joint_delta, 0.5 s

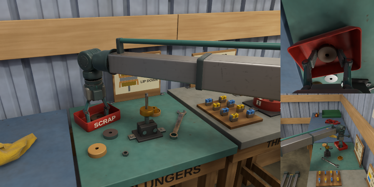R joints 53 88 264 263 0 -88 -149, 644 -789 7, 0 0 -100, -100 -10 0, 60. Torso joints 584. Camera 743 -51 401, -33 -87 -38, -93 36 -2

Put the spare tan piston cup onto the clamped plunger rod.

R499513499499500487501507
